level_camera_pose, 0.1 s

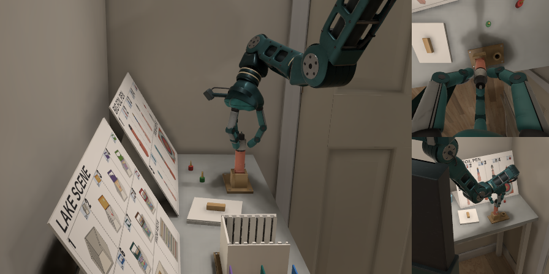R 105 378 1132, -1 100 0, 61 1 80, 30, tips 0 -24 152, 20 12 152, -20 12 152. Base. Camera 511, 1 31 95, 100 -3 0
R526594533499600500561501580030t500500500i500500500m500500500 B500500500

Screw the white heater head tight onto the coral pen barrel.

R526594533499600500562501579023t500504500i497498500m503498500
